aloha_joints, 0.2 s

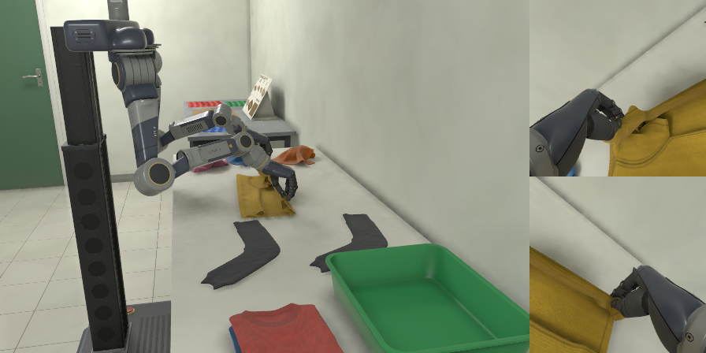R joints 66 27 -93 96 0 -54 38, 523 -178 857, 18 -1 -98, 98 -1 18, 0, tips 13 40 124, 22 49 125, 4 51 126, -13 47 121, -28 49 109. L joints -17 5 -5 103 -22 -66 29, 497 108 897, 18 3 -98, -98 -10 -18, 0, tips 13 -50 120, 22 -57 126, 3 -58 127, -13 -49 122, -28 -51 109. Torso joints 649. Base. Camera 212 -1543 1377, 16 94 -31, 98 -18 -1
[-0.291, 0.087, -0.089, 1.799, -0.386, -1.150, 0.500, 0.00, 0.013, -0.050, 0.120, 0.022, -0.057, 0.126, 0.003, -0.058, 0.127, -0.013, -0.049, 0.122, -0.028, -0.051, 0.109, 1.149, 0.471, -1.617, 1.678, 0.000, -0.950, 0.661, 0.00, 0.013, 0.040, 0.124, 0.022, 0.049, 0.125, 0.004, 0.051, 0.126, -0.013, 0.047, 0.121, -0.028, 0.049, 0.109, 0.649, 0.000, 0.000, 0.000]

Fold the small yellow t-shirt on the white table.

[-0.253, 0.235, -0.061, 1.724, -0.258, -1.241, 0.354, 0.00, 0.020, -0.078, 0.102, 0.019, -0.032, 0.114, 0.005, -0.043, 0.119, -0.013, -0.049, 0.122, -0.028, -0.051, 0.109, 0.995, 0.551, -1.488, 1.624, 0.115, -1.017, 0.655, 0.00, 0.022, 0.082, 0.099, 0.018, 0.025, 0.112, 0.005, 0.036, 0.118, -0.013, 0.047, 0.121, -0.027, 0.049, 0.109, 0.649, 0.000, 0.000, 0.000]
